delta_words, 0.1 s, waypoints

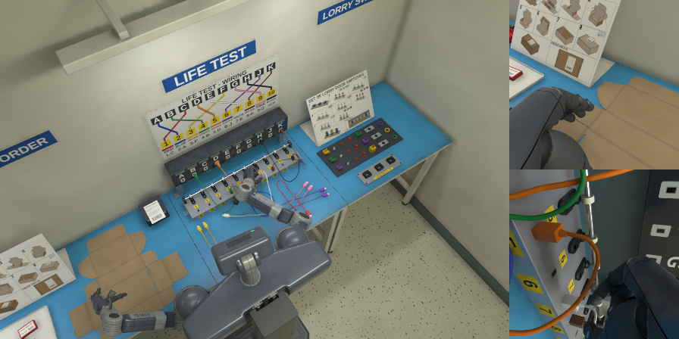R -58 1755 1085, 65 64 40, -52 0 85, 8, tips 10 33 122, 15 69 125, 7 43 67, -10 43 59, -22 41 53. L -696 1675 464, 10 77 63, 99 0 -15, 96, tips 15 12 123, 21 -106 124, 4 -106 125, -13 -107 122, -28 -104 102. Base. Camera 1855, -4 84 54, 100 5 0

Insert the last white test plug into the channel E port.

R right 16 up 25 near 32 tipnear 7 cw 4 tipleft 7 open 2t503496502i500498500m500499504r500498503l501497504 L right 0 tipaway 0 B500500500
